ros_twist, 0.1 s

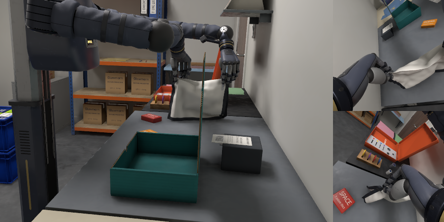R 422 241 181, 0 0 -100, 23 97 0, 0, tips 15 33 123, 20 46 124, 4 44 124, -12 47 121, -28 49 109. L 626 243 181, 0 0 -100, -18 98 0, 0, tips 15 -40 125, 21 -54 127, 4 -50 127, -13 -47 121, -28 -49 109. Base. Camera 522 -1161 386, -10 97 -24, 99 11 3

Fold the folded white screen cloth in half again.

right_twist: {linear: {x: 0.001, y: -0.184, z: -0.039}, angular: {x: 0.00, y: -0.01, z: 0.04}}
right_gripper: {position: 0.000}
right_thumb: {thumb_x: 0.000, thumb_y: 0.000, thumb_z: 0.000}
right_index: {index_x: 0.000, index_y: 0.000, index_z: 0.000}
right_middle: {middle_x: 0.000, middle_y: 0.000, middle_z: 0.000}
right_ring: {ring_x: 0.000, ring_y: 0.000, ring_z: 0.000}
right_little: {little_x: 0.000, little_y: 0.000, little_z: 0.000}
left_twist: {linear: {x: 0.005, y: -0.186, z: -0.042}, angular: {x: 0.00, y: 0.00, z: 0.00}}
left_gripper: {position: 0.000}
left_thumb: {thumb_x: 0.000, thumb_y: 0.000, thumb_z: 0.000}
left_index: {index_x: 0.000, index_y: 0.000, index_z: 0.000}
left_middle: {middle_x: 0.000, middle_y: 0.000, middle_z: 0.000}
left_ring: {ring_x: 0.000, ring_y: 0.000, ring_z: 0.000}
left_little: {little_x: 0.000, little_y: 0.000, little_z: 0.000}
cmd_vel: {linear: {x: 0.000, y: 0.000}, angular: {z: 0.00}}
